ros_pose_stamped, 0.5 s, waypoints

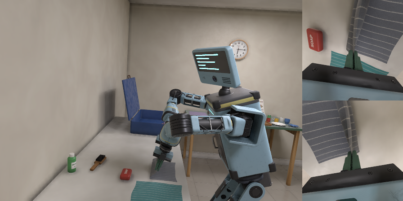R 451 -86 65, 29 0 -96, 96 2 29, 2. L 446 131 64, 29 1 -96, -96 -2 -29, 2. Base. Camera 395 1332 662, 9 -98 -16, -99 -11 6
right_pose: {position: {x: 0.4513, y: -0.0861, z: 0.0646}, orientation: {x: 0.693, y: 0.706, z: 0.104, w: 0.103}}
right_gripper: {position: 0.0022}
left_pose: {position: {x: 0.4461, y: 0.1309, z: 0.0640}, orientation: {x: -0.708, y: 0.691, z: -0.101, w: 0.103}}
left_gripper: {position: 0.0023}
base: {forward: 0.0000, left: 0.0000, turn_left: 0.000}

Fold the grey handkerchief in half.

right_pose: {position: {x: 0.3876, y: -0.0853, z: 0.0418}, orientation: {x: 0.681, y: 0.695, z: 0.162, w: 0.164}}
right_gripper: {position: 0.0045}
left_pose: {position: {x: 0.3822, y: 0.1319, z: 0.0406}, orientation: {x: -0.697, y: 0.681, z: -0.155, w: 0.162}}
left_gripper: {position: 0.0056}
base: {forward: 0.0000, left: -0.0001, turn_left: 0.000}
